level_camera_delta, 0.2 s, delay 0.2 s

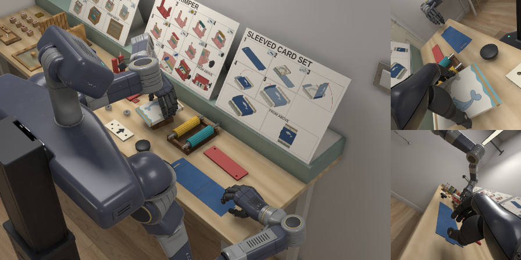R 93 1195 966, -47 74 48, -51 -67 54, 20, tips 15 29 124, 21 64 125, 4 64 125, -12 65 122, -27 67 109. L -141 1168 1402, 0 100 0, -56 0 83, 96, tips 14 11 123, 21 -103 125, 4 -103 126, -13 -104 122, -28 -99 105. Base. Camera 2067, 0 67 74, 100 1 0

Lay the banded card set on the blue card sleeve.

R501500499500500500501i500500500m500500500r500500500l500500500 L535489415500494501489t502460504i499519504m500511500r501503501l500500501 B500500500
